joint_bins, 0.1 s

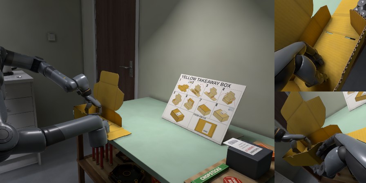R joints -6 49 -11 105 121 -44 -1, 479 -175 843, -13 95 -27, 99 14 0, 24, tips 17 26 123, 25 66 124, 6 67 124, -15 69 121. L joints 66 39 -83 102 51 -62 61, 542 -17 822, -22 9 -97, -88 40 24, 24, tips 17 -25 123, 25 -64 124, 6 -67 124, -15 -69 121. Torso joints 632. Base. Camera 55 -1101 1261, 58 78 -23, 80 -60 2

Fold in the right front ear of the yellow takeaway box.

131 127 122 131 123 135 133 74 128 128 128 128 128 128 128 129 128 128 128 128 128 128 128 128 128 128 128 92 128 128 128 128 127 129 128 128 128 128 128 128 128 128 128 128
